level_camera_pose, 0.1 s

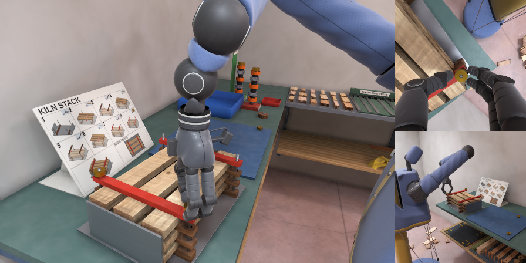R 2 358 460, 0 100 0, 37 0 -93, 30, tips 0 -27 176, 15 26 178, -15 26 178. Base. Camera 1372, 2 39 92, 100 -5 0
R501590365500600500537500407030t500500500i500500500m500500500 B500500500

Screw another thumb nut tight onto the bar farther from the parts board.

R500589365500600500572500431031
